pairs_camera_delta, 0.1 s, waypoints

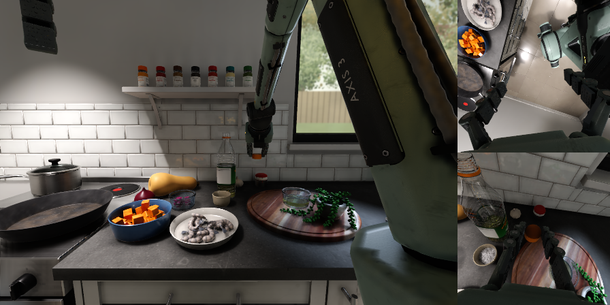R 109 -1 682, 10 46 88, 99 1 -12, 35. L -162 -101 139, 0 99 13, 59 11 -80, 116. Camera 292, 0 -99 -13

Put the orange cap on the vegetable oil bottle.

R: position x=-21 y=-46 z=-3 rotation rx=+0.5 ry=-6.5 rz=-0.4 grip=-35 | L: position x=-1 y=+0 z=+0 rotation rx=+0.0 ry=+0.0 rz=+0.0
